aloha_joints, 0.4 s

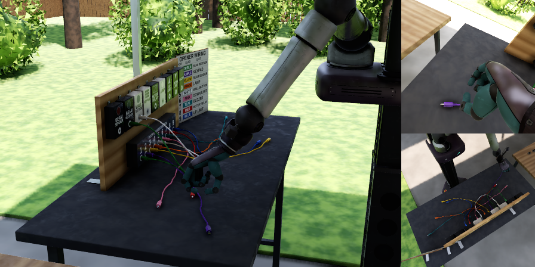R joints -81 73 -30 89 12 -6 72, 407 487 87, -4 33 -94, 100 3 -3, 8, tips 18 31 106, 18 63 107, 7 43 74, -10 40 66, -22 39 60. Torso joints 903. Base. Camera 82 1642 645, 26 -92 -31, -96 -27 0
[-1.418, 1.280, -0.532, 1.546, 0.209, -0.113, 1.254, 0.08, 0.018, 0.031, 0.106, 0.018, 0.063, 0.107, 0.007, 0.043, 0.074, -0.010, 0.040, 0.066, -0.022, 0.039, 0.060, 0.903, 0.000, 0.000, 0.000]

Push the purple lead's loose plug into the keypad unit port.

[-1.296, 1.363, -0.375, 1.475, -0.006, -0.317, 1.129, 0.08, 0.017, 0.031, 0.107, 0.017, 0.063, 0.107, 0.007, 0.043, 0.074, -0.010, 0.040, 0.066, -0.021, 0.039, 0.060, 0.903, 0.000, 0.000, 0.000]
